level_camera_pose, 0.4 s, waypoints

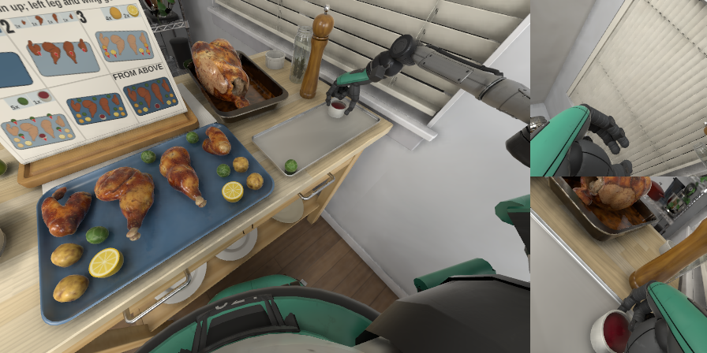R 259 378 562, 0 100 0, -74 0 67, 36, tips 15 11 124, 15 81 125, 7 44 74, -10 40 66, -22 39 59. L -255 30 353, 45 51 74, -24 86 -44, 14, tips 15 -32 124, 24 -62 125, 6 -61 125, -10 -40 66, -22 -39 60. Base. Head -14 49. Camera 411, 2 82 57, 100 -2 0
R565594390500600500426500567036t500500500i500500500m500500500r500500500l500500500 L436507338545551574476586456014t500500500i500500500m500500500r500500500l500500500 B500500500 E500500

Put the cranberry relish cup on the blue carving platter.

R565592390500600500426500567018t501519498i502480497m500500498r500500498l501500498 Lt500501500
